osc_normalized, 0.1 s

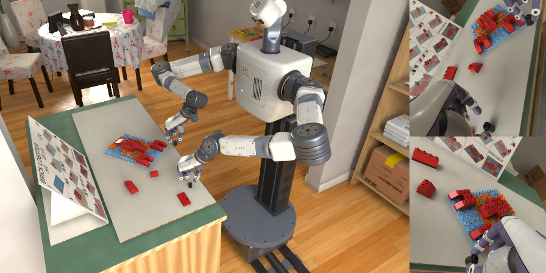R 442 -136 60, 0 0 -100, 89 -46 0, 3, tips 15 33 124, 17 58 126, 7 44 64, -10 41 57, -21 40 52. L 508 99 54, 0 0 -100, -64 77 0, 16, tips 15 -25 125, 16 -69 125, 6 -43 74, -10 -40 66, -21 -39 60. Base. Camera 946 871 888, -45 -68 -58, -83 56 -1

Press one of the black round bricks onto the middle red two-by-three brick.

[0.047, -0.031, 0.033, -0.005, -0.004, -0.020, 0.99, 0.000, 0.000, 0.000, 0.000, 0.000, 0.000, 0.000, 0.000, 0.000, 0.000, 0.000, 0.000, 0.000, 0.000, 0.000, 0.000, 0.000, 0.000, 0.000, 0.000, 0.000, 0.66, 0.000, 0.000, 0.000, 0.000, 0.000, 0.000, 0.000, 0.000, 0.000, 0.000, 0.000, 0.000, 0.000, 0.000, 0.000, 0.000, 0.000, 0.000]
